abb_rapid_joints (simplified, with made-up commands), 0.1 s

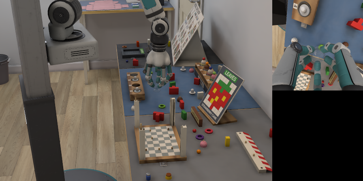R joints 26 26 130 -1 27 24, 397 -165 111, -5 2 -100, 64 -76 -5, 34, tips 0 -26 146, 25 -8 146, 15 20 146, -14 19 146, -22 -8 146. Torso joints 751. Base. Camera -163 -1524 756, 29 86 -42, 94 -33 -3
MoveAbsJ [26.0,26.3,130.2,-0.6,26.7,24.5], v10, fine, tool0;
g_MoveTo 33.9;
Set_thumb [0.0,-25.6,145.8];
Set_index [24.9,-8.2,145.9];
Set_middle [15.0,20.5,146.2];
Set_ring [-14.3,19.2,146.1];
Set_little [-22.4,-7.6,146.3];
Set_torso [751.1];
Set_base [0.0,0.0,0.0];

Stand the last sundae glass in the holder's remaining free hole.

MoveAbsJ [26.1,26.4,130.1,-0.6,26.8,24.4], v300, fine, tool0;
g_MoveTo 19.2;
Set_thumb [0.0,-19.1,142.7];
Set_index [14.5,-5.2,141.2];
Set_middle [7.2,12.3,141.2];
Set_ring [-8.0,11.3,141.4];
Set_little [-13.3,-4.6,142.2];
Set_base [-10.4,50.4,0.0];
